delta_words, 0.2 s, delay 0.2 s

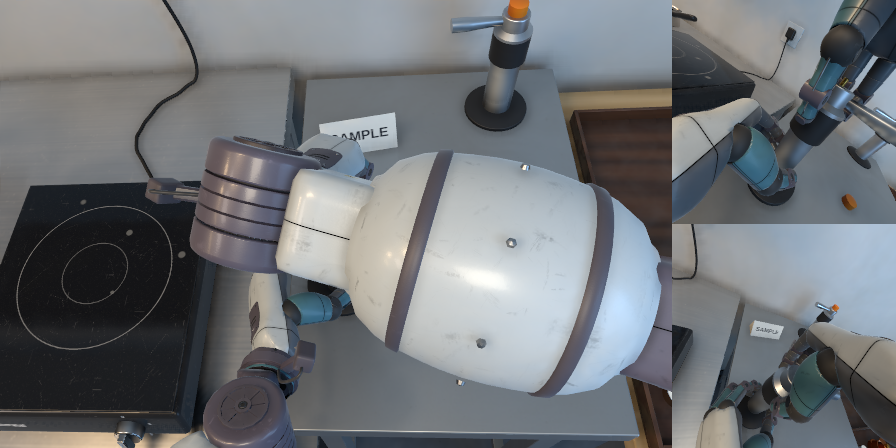R -57 541 323, 0 100 0, 42 0 91, 44, tips 20 22 153, 30 87 154, 5 86 154. L -60 649 315, 65 50 57, 66 0 -75, 37, tips 22 -28 153, 30 -85 155, 6 -86 155. Camera 703, -8 86 51, 100 9 0

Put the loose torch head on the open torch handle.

R away 1 tipaway 0 open 3t500499500i500501500m500501500 L down 1 close 15t502470492i500519495m500511496
